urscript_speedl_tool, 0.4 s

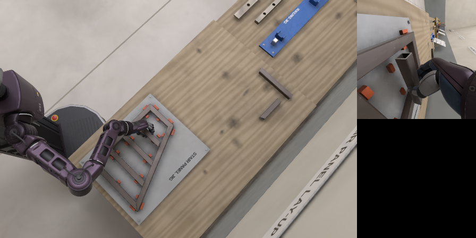R -142 1438 295, 45 80 -40, 66 0 75, 20, tips 13 22 105, 18 54 106, 3 55 105, -11 51 103, -23 50 92. Base. Camera 2347, 0 97 25, 100 0 0

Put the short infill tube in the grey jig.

speedl(in_tool([0.006, 0.002, 0.006, 0.04, -0.01, -0.03]), a=5)
rq_move(239)
set_thumb([0.000, 0.000, 0.000])
set_index([0.000, 0.000, 0.000])
set_middle([0.000, 0.000, 0.000])
set_ring([0.000, 0.000, 0.000])
set_little([0.000, 0.000, 0.000])
set_base([0.000, 0.000, 0.000])
